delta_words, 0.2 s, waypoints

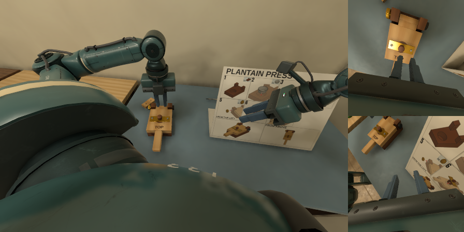R 236 278 255, -48 80 35, 62 2 79, 38. L -50 314 352, 1 100 2, 100 -1 4, 18. Base. Head 42 48. Camera 466, 0 74 67, 100 0 0

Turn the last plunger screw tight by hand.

L left 8 up 12 ccw 28 B500500500
